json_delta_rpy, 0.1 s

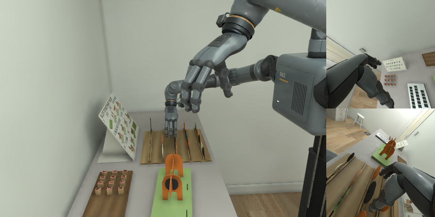R 514 -403 111, 0 1 -100, 22 98 1, 85, tips 17 -4 124, 28 97 125, 6 98 125, -17 97 121. L 539 333 533, 0 0 -100, -91 -42 0, 96, tips 17 13 122, 29 -106 123, 6 -107 125, -18 -107 121. Base. Camera 686 844 701, -9 -94 -34, -99 11 -4

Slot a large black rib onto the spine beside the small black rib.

{"right": {"position": {"x": 0.3, "y": 0.4, "z": -7.1}, "grip": 0.86, "thumb": {"thumb_x": -0.1, "thumb_y": 2.9, "thumb_z": 0.8}, "index": {"index_x": -0.3, "index_y": -1.6, "index_z": 0.5}, "middle": {"middle_x": 0.0, "middle_y": -1.1, "middle_z": -0.1}}}
